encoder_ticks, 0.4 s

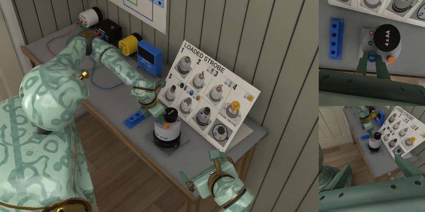R joints 56 43 -29 112 -104 93 -79, 459 -114 326, 4 85 -53, 96 12 26, 110. L joints 92 56 -99 122 -148 95 60, 466 258 136, 31 10 -95, 31 -95 0, 21. Torso joints 314. Base. Camera 127 -622 1186, 25 64 -72, 94 -35 1
2690,2537,1719,3324,869,3107,1153,110,3093,2690,923,3440,363,3125,2730,21,314,0,0,2048

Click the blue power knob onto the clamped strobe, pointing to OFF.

2691,2536,1718,3323,868,3107,1153,110,3084,2695,924,3439,362,3110,2730,10,314,0,0,2048
